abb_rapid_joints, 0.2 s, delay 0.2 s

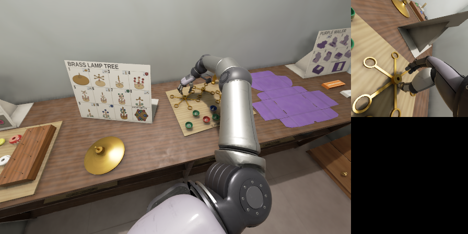R joints 115 42 12 46 9 -73 -105, 550 -372 67, 0 0 -100, 37 93 0, 34, tips 13 16 105, 20 63 106, 5 63 105, -8 34 55. Torso joints 694. Base. Head -31 54. Camera 113 -40 558, 51 -30 -81, -51 -86 0
MoveAbsJ [114.9,42.3,11.9,45.7,8.7,-73.2,-104.8], vmax, fine, tool0;
g_MoveTo 34.4;
Set_thumb [12.9,15.9,104.6];
Set_index [19.5,62.6,105.8];
Set_middle [5.2,63.1,105.2];
Set_ring [-8.5,33.9,55.4];
Set_torso [694.3];
Set_base [0.0,0.0,0.0];
Set_head [-30.8,53.9];

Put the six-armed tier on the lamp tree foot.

MoveAbsJ [106.5,41.5,15.0,40.3,10.7,-73.7,-108.3], vmax, fine, tool0;
g_MoveTo 19.3;
Set_thumb [12.9,22.1,104.5];
Set_index [19.5,52.3,105.8];
Set_middle [5.2,54.9,105.2];
Set_ring [-8.5,33.7,55.9];
